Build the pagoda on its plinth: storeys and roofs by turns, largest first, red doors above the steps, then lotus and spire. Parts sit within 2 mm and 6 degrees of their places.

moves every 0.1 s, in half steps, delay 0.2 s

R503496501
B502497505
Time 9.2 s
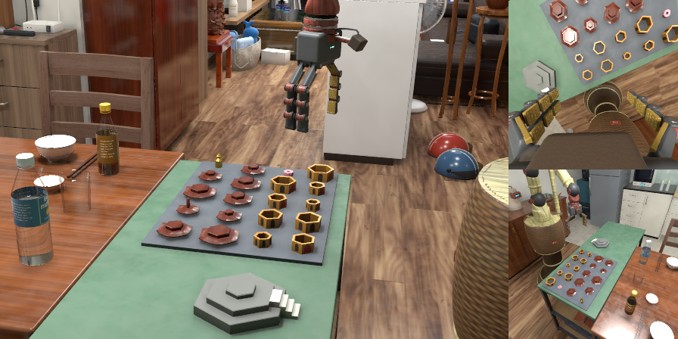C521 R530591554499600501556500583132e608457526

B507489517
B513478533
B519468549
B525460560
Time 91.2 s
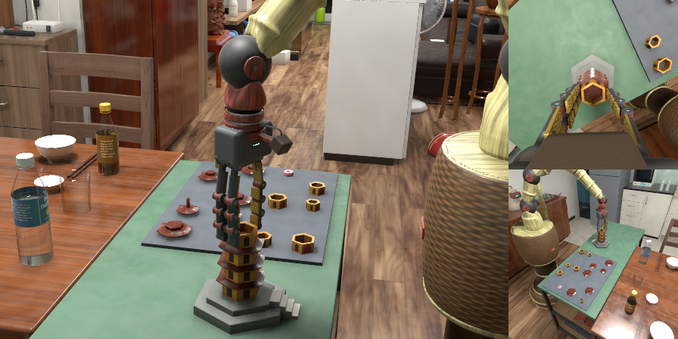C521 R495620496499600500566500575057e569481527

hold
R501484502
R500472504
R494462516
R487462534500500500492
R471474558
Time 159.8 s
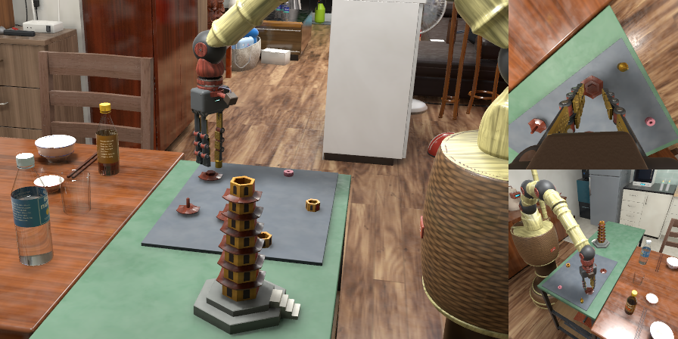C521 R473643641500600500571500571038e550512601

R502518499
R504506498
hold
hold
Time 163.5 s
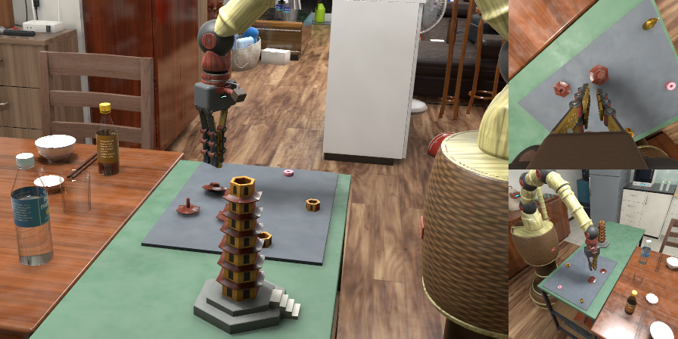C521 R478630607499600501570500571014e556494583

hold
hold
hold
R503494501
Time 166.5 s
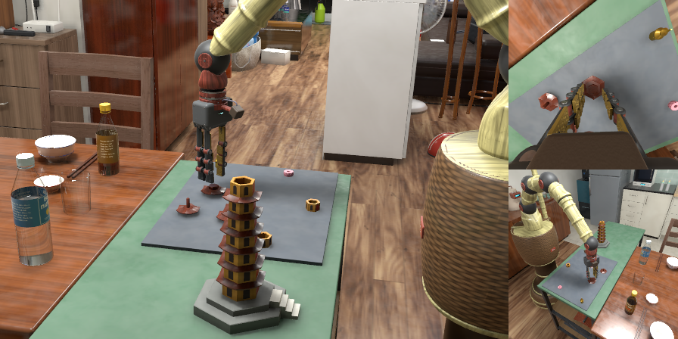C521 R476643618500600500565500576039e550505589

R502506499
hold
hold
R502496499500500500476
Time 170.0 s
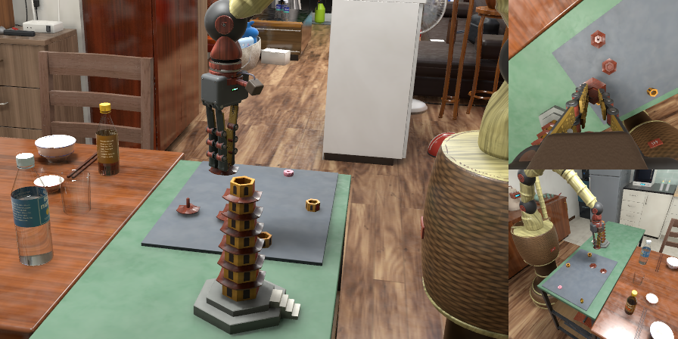C521 R485613560498600501565500576021e567478559

R519450402
R518450401
R516450401
R516448401
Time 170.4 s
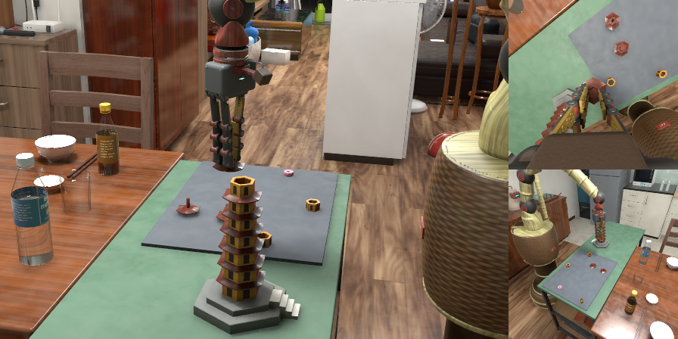C521 R489603539498600501565500576021e574473550

R518450401
R518452401
R516456401
R516464406
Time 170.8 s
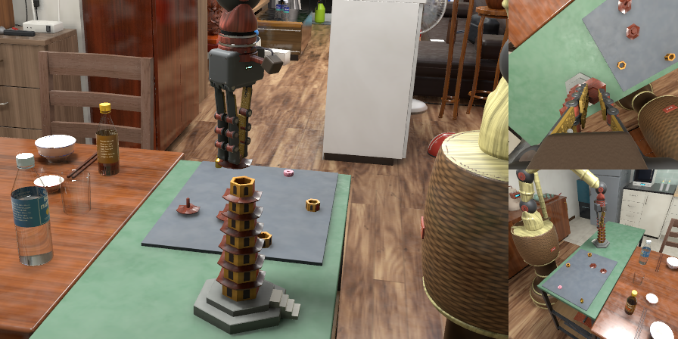C521 R491594520498600501565500576021e579469542

R514472417
R510486443
R508500468
R504504489
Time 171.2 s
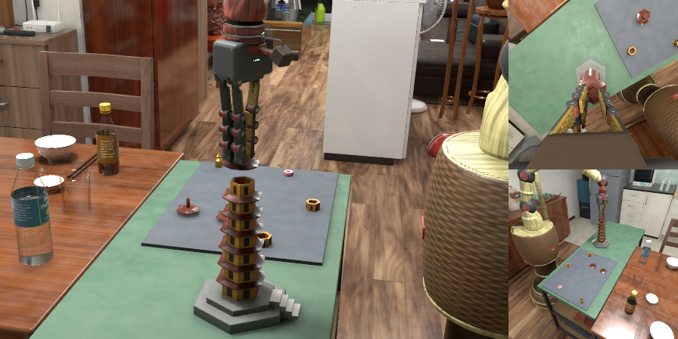C521 R495587498499600501565500576021e582468534

hold
hold
hold
hold
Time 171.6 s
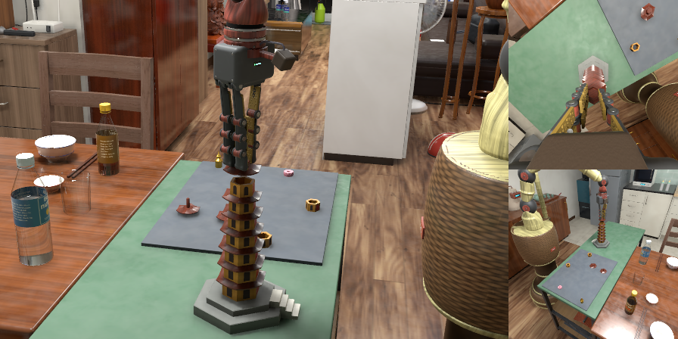C521 R495588496499600500565501576021e582469533

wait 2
R502496504
hold
R503496503
hold
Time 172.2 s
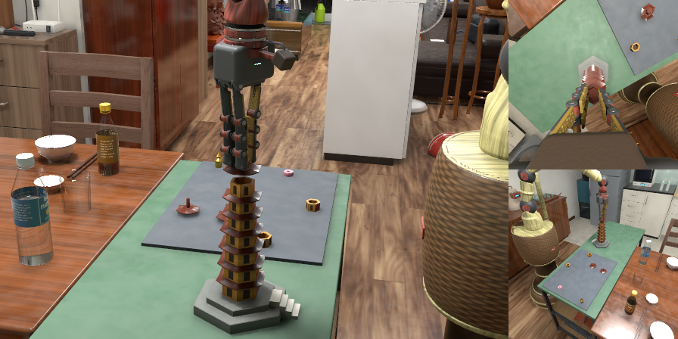C521 R495588496499600500565501576021e582469533

hold
R503506501
R503516501
R503518501
R503512501
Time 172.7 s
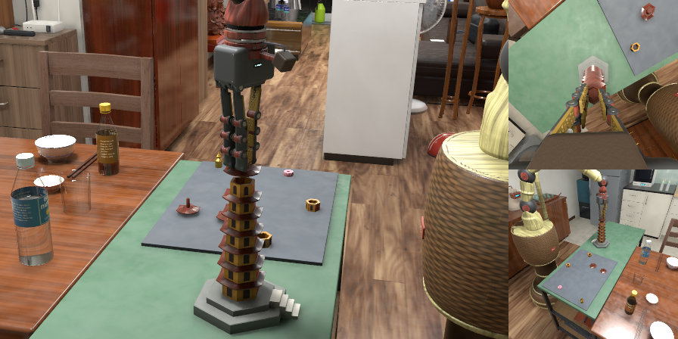C521 R495589496499600500565501576021e581469533

R503506501
R503502503
R503500503
R503500503500500500510
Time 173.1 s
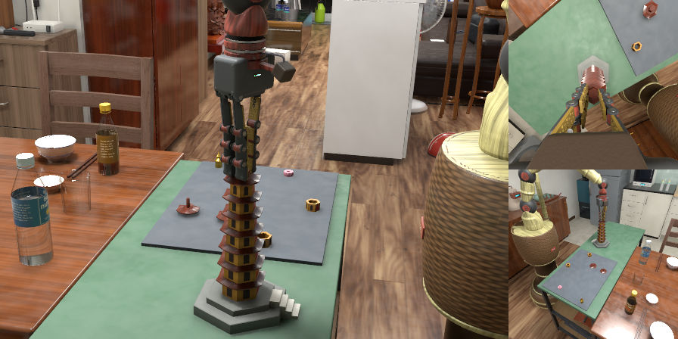C521 R495592496499600500565501576021e580470532

hold
hold
hold
hold
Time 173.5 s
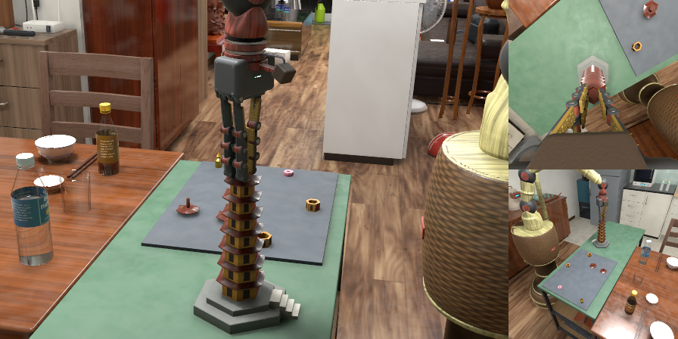C521 R495592496499600500565501576021e580470532

hold
hold
hold
R503486501
R504474505
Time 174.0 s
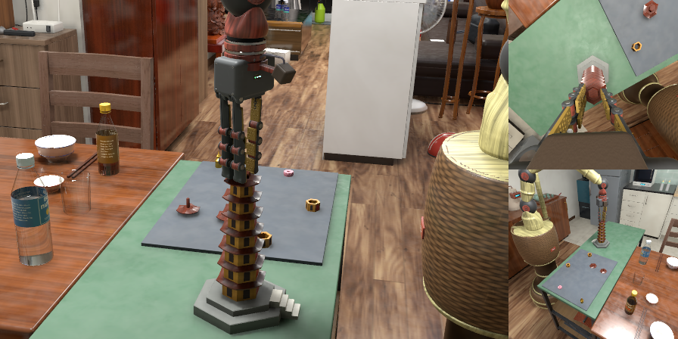C521 R495593496499600500565501576032e580470532

R505468522500498500500
R510472544500494500518
R514486566500486500500
R517506580500478500500
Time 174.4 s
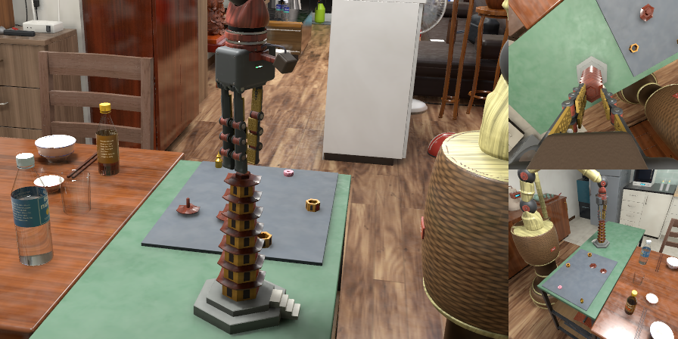C521 R496589497499600500565501576032e582469533

R516532582500472500500
R518554582500468500500
R516568578502466499500
R516572576502464499500
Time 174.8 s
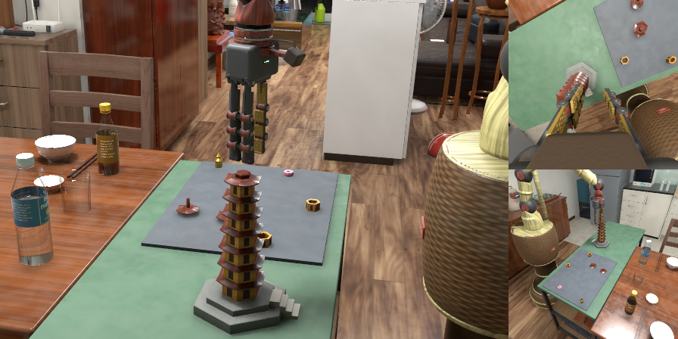C521 R499592515499600499550501586048e585466540

R516574572500464500500
R518576571500466500500
R515576570501466502500
R516580567503466501500
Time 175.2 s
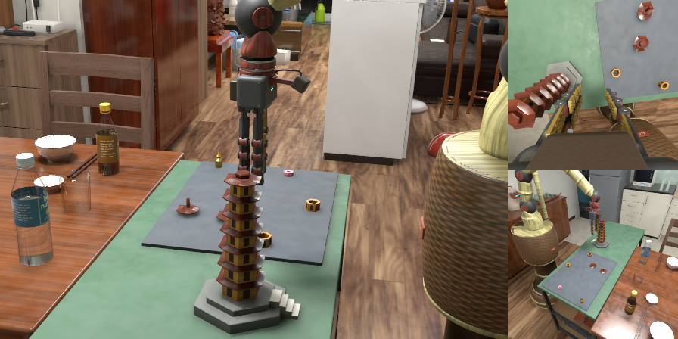C521 R501608530500600499526501596050e581470545

R515580563503464501500
R514582562500466500500
R511576554500474500500
R509566546501484502500
